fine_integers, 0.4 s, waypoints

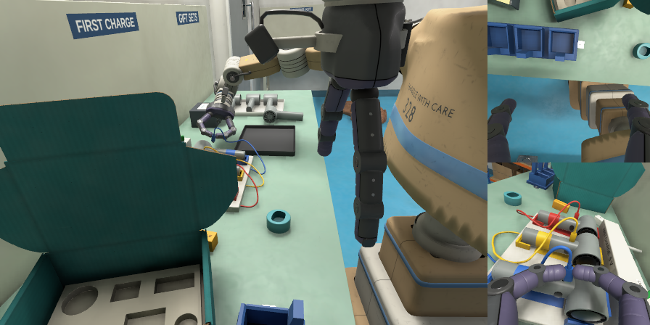R 535 -295 95, 12 91 -41, 96 0 28, 6, tips 0 -11 129, 0 12 131. L 319 240 273, 0 0 -100, 0 -100 0, 126, tips 0 75 146, 0 -74 147. Base. Camera 397 483 419, 6 -88 -47, -100 -4 -5
53496,-29464,9518,-14336,-17135,-12246,642,0,-1141,12946,0,1161,13148,31929,24015,27284,-31391,1,27,12610,0,7456,14602,0,-7403,14656,0,0,0

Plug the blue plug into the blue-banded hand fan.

53568,-28843,9192,-14215,-15859,-11522,0,0,759,11546,0,-1939,10548,31885,23971,27304,-31403,2,17,12610,0,7456,14602,0,-7403,14656,-7,17,5
